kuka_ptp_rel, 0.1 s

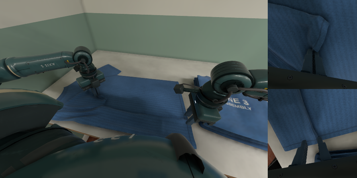R joints 102 37 -98 125 -83 83 -14, 343 -102 50, 1 0 -100, 98 18 1, 26. L joints 74 85 -75 129 -88 93 113, 312 344 22, -7 -1 -100, 94 -34 -6, 3. Torso joints 260. Base. Head 24 46. Camera 103 33 389, 64 28 -72, 40 -91 0

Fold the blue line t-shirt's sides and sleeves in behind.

L: PTP_REL {A1 -0.04, A2 -0.38, A3 0.00, A4 -0.13, A5 -0.12, A6 0.03, A7 0.35}
L: GRIP(9.5)
